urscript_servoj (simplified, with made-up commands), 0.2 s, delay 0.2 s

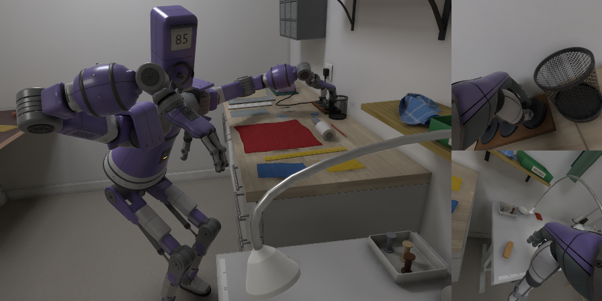R joints 42 118 21 119 105 -67 39, 456 -302 1044, 0 0 -100, 100 0 0, 96, tips 15 -12 123, 21 106 124, 4 106 125, -13 107 122. L joints 115 83 -64 67 60 -63 33, 526 692 911, 11 11 -99, -69 -71 -15, 6, tips 16 -43 123, 21 -66 125, 4 -61 125, -13 -60 122. Torso joints 262. Base. Camera 872 -857 1368, -49 78 -40, 86 50 -8
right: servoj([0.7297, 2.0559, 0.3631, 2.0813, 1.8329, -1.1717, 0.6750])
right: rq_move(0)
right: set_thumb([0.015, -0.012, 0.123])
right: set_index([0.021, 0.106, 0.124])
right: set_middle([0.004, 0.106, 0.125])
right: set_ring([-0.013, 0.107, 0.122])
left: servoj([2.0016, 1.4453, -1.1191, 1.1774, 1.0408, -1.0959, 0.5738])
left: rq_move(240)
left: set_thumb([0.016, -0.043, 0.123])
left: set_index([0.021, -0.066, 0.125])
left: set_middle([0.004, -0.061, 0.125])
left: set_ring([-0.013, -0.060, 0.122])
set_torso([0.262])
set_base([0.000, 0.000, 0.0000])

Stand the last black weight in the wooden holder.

left: servoj([1.9893, 1.4488, -1.1226, 1.1802, 1.0440, -1.0811, 0.5809])
left: rq_move(255)
left: set_thumb([0.015, -0.052, 0.120])
left: set_index([0.021, -0.059, 0.123])
left: set_middle([0.004, -0.058, 0.124])
left: set_ring([-0.013, -0.059, 0.122])
set_base([0.000, 0.000, -0.0001])
